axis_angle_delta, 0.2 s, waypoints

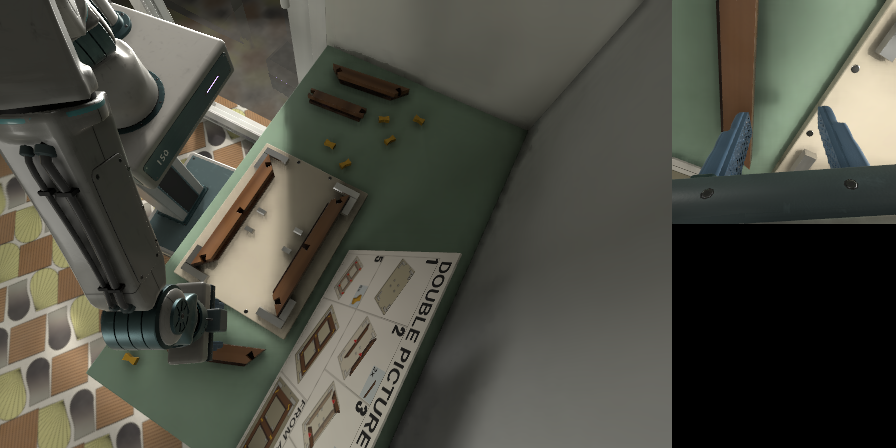R 431 -311 902, 0 1 -100, -46 89 1, 54. Base. Camera 639 -255 1522, -14 30 -94, 92 40 -1

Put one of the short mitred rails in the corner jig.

position: 1.3 -3.5 -0.3; rotation: -0.02 0.01 -1.00 9.3
base: 0.0 0.0 0.0
